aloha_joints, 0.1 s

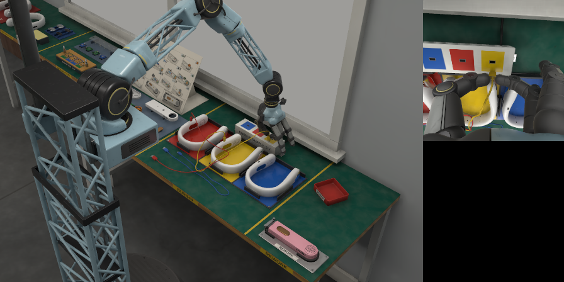R joints -10 69 -26 87 -129 -32 -136, 791 -90 83, 6 1 -100, 4 -100 -1, 9, tips 0 -19 158, 30 101 173, 0 13 160, -30 100 174. Torso joints 699. Base. Camera -637 -1230 1489, 54 57 -62, 73 -68 0
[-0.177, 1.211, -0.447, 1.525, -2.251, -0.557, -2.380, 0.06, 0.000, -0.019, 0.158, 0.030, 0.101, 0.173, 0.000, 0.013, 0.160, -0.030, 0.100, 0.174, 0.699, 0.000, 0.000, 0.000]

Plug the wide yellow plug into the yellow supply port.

[-0.177, 1.213, -0.448, 1.523, -2.251, -0.560, -2.379, 0.00, 0.000, -0.014, 0.157, 0.030, 0.107, 0.169, 0.000, 0.007, 0.158, -0.030, 0.107, 0.170, 0.698, 0.000, 0.000, 0.000]
